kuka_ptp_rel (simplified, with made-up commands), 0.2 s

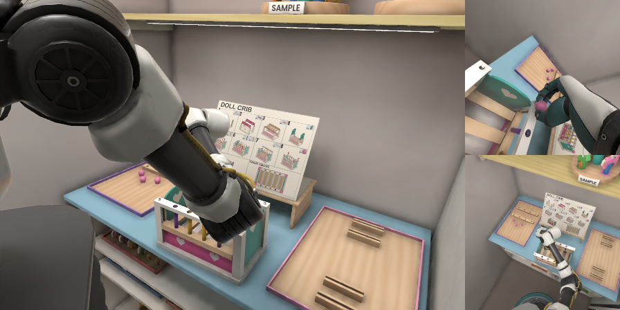R joints 14 34 94 48 -71 -39, 508 -388 177, 12 -15 -98, 79 61 1, 18, tips 13 29 124, 24 59 125, 6 63 125, -10 43 56, -22 42 51. Torso joints 440. Base. Camera -291 -217 601, 85 -33 -40, -35 -94 3

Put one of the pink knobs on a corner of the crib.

PTP_REL {A1 -0.65, A2 -2.40, A3 1.57, A4 -8.10, A5 0.34, A6 8.61}
GRIP(2.9)
